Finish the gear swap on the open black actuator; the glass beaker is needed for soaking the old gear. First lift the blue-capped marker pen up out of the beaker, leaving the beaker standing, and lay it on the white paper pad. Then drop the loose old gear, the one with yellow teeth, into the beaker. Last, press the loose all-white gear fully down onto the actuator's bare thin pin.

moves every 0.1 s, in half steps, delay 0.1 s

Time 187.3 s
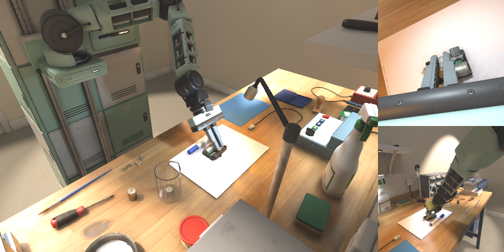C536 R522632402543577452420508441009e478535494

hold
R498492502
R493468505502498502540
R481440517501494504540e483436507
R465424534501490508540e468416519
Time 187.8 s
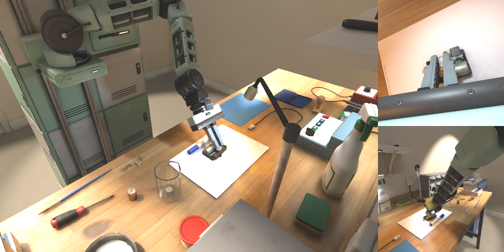C536 R522630402543577452420508441009e478532494

R455424549502486513540e457408525
R450430554502484513534e451406524
R457444547500486510500
R467458537501490508500
R482478519
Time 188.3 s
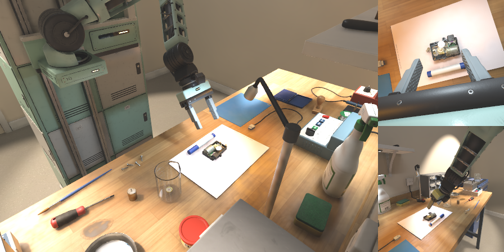C536 R512613412541581458427502432070e468511500

R491490506500498502500
hold
hold
hold
hold
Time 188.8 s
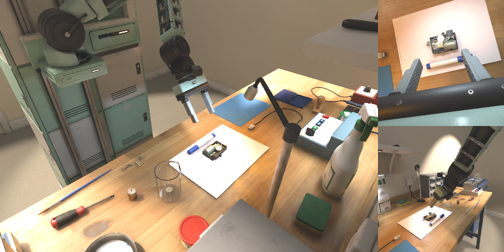C536 R509610415540582459428500430070e465507500

hold
hold
hold
hold
hold
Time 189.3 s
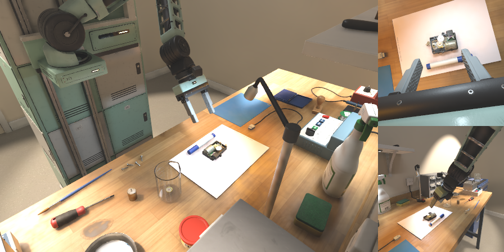C536 R509610415540582459428500430070e465507500

done
